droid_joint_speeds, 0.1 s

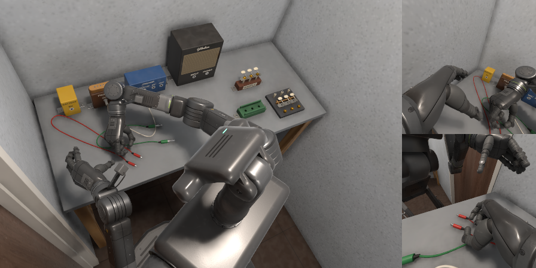R joints 54 21 -50 59 100 -106 -63, 411 -120 849, -53 -3 -85, -25 96 13, 9, tips 18 30 106, 18 64 108, 7 44 74, -10 40 66, -22 39 60. L joints 5 6 -33 134 -15 -68 73, 424 15 976, 48 -63 -60, -87 -44 -23, 96, tips 15 12 123, 21 -106 124, 4 -106 125, -13 -107 122, -28 -104 102. Torso joints 310. Base. Camera 13 231 1854, 20 -50 -85, -79 -59 16

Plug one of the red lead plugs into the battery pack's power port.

[0.00, 0.00, 0.00, 0.00, 0.00, 0.00, 0.00, 0.90, 0.000, 0.000, 0.000, 0.000, 0.000, 0.000, 0.000, 0.000, 0.000, 0.000, 0.000, 0.000, 0.000, 0.000, 0.000, 0.00, 0.00, 0.00, 0.00, 0.00, 0.00, 0.00, 0.00, 0.000, 0.000, 0.000, 0.000, 0.000, 0.000, 0.000, 0.000, 0.000, 0.000, 0.000, 0.000, 0.000, 0.000, 0.000, 0.000, 0.000, 0.000, 0.00]
